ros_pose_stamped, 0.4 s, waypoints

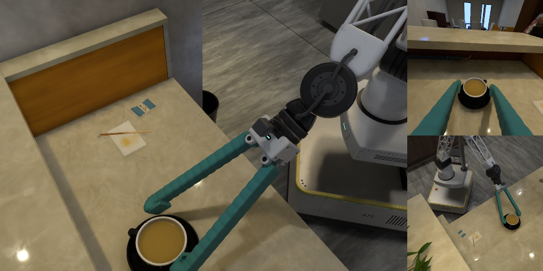R 681 783 883, 61 48 -63, 60 -80 -3, 121. Camera 557 1057 1570, 12 -61 -78, -98 -19 0
pose: {position: {x: 0.6809, y: 0.7835, z: 0.8834}, orientation: {x: -0.857, y: -0.281, z: -0.404, w: 0.150}}
gripper: {position: 0.1205}

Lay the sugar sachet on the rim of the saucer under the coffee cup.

pose: {position: {x: 0.6690, y: 0.7405, z: 0.9234}, orientation: {x: -0.886, y: -0.160, z: -0.403, w: 0.165}}
gripper: {position: 0.1175}
